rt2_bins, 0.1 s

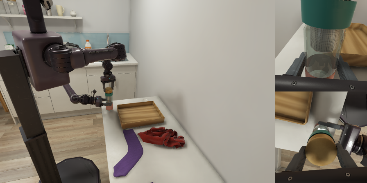R 464 26 204, 0 0 -100, -99 16 0, 61. L 468 23 76, 86 -45 -25, -46 -89 0, 61. Base. Camera -145 -933 794, 62 63 -47, 73 -69 5

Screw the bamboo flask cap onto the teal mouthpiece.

0 128 128 128 128 128 88 137 128 128 128 128 128 128 138 128 128 128
